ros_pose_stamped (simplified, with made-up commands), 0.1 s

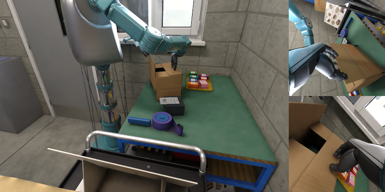R 467 -207 1028, -2 5 -100, 34 94 4, 30, tips 15 24 124, 21 69 126, 4 69 125. L 315 -57 1113, 57 -15 -81, 24 97 -1, 69, tips 15 -5 125, 21 -89 125, 4 -89 125. Base. Camera -119 -1125 1409, 31 81 -49, 93 -38 -3
right_pose: {position: {x: 0.4670, y: -0.2072, z: 1.0285}, orientation: {x: -0.172, y: -0.985, z: -0.023, w: 0.014}}
right_gripper: {position: 0.0297}
right_thumb: {thumb_x: 0.0149, thumb_y: 0.0243, thumb_z: 0.1243}
right_index: {index_x: 0.0215, index_y: 0.0689, index_z: 0.1258}
right_middle: {middle_x: 0.0043, middle_y: 0.0691, middle_z: 0.1254}
left_pose: {position: {x: 0.3146, y: -0.0570, z: 1.1128}, orientation: {x: 0.115, y: 0.944, z: -0.041, w: 0.305}}
left_gripper: {position: 0.0694}
left_thumb: {thumb_x: 0.0150, thumb_y: -0.0045, thumb_z: 0.1248}
left_index: {index_x: 0.0212, index_y: -0.0890, index_z: 0.1254}
left_middle: {middle_x: 0.0042, middle_y: -0.0890, middle_z: 0.1253}
base: {forward: 0.0000, left: 0.0000, turn_left: 0.000}

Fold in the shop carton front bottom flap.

right_pose: {position: {x: 0.4657, y: -0.2080, z: 1.0211}, orientation: {x: -0.172, y: -0.985, z: -0.026, w: 0.016}}
right_gripper: {position: 0.0331}
right_thumb: {thumb_x: 0.0156, thumb_y: 0.0213, thumb_z: 0.1251}
right_index: {index_x: 0.0209, index_y: 0.0689, index_z: 0.1253}
right_middle: {middle_x: 0.0043, middle_y: 0.0690, middle_z: 0.1254}
left_pose: {position: {x: 0.3223, y: -0.0519, z: 1.0955}, orientation: {x: 0.114, y: 0.932, z: -0.043, w: 0.340}}
left_gripper: {position: 0.0697}
left_thumb: {thumb_x: 0.0151, thumb_y: -0.0041, thumb_z: 0.1248}
left_index: {index_x: 0.0212, index_y: -0.0892, index_z: 0.1254}
left_middle: {middle_x: 0.0041, middle_y: -0.0882, middle_z: 0.1253}
